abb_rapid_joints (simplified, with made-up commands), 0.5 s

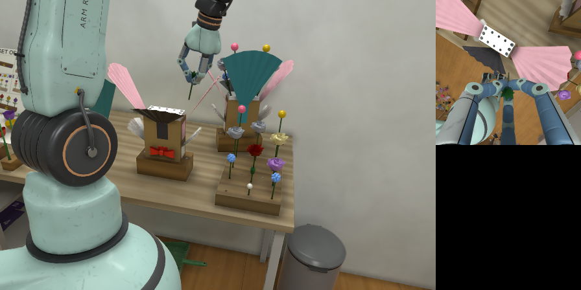R joints 54 7 106 23 66 56, 303 -294 307, 19 16 -97, -46 -85 -24, 0, tips 0 -9 144, 7 4 143, -6 3 143. Torso joints 273. Base. Camera -524 -73 570, 83 -31 -47, -31 -95 7
MoveAbsJ [53.6,6.8,105.5,23.1,65.9,55.6], v10, fine, tool0;
g_MoveTo 0.0;
Set_thumb [0.0,-9.2,143.8];
Set_index [7.1,4.2,143.3];
Set_middle [-5.8,2.9,143.2];
Set_torso [273.3];
Set_base [0.0,0.0,0.0];

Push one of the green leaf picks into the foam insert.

MoveAbsJ [49.6,12.2,105.5,29.6,61.3,54.8], v150, fine, tool0;
Set_thumb [0.0,-3.4,140.9];
Set_index [0.2,-0.2,139.4];
Set_middle [-0.5,-0.8,139.9];
